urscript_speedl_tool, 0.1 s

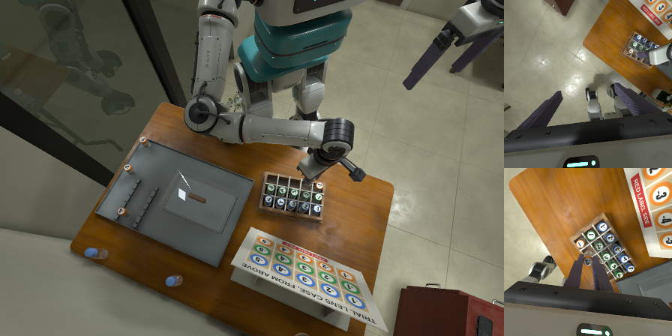R 185 737 262, 1 100 0, -83 1 -56, 22. L 425 472 423, 0 100 0, -93 0 -38, 128. Base. Camera 852, 1 93 37, 100 -1 0

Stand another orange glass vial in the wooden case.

speedl(in_tool([-0.003, 0.000, 0.105, -0.06, -0.02, -0.05]), a=5) # right
rq_move(236) # right
speedl(in_tool([0.000, 0.000, 0.000, 0.00, 0.00, 0.00]), a=5) # left
rq_move(0) # left
set_base([0.000, 0.000, 0.00])
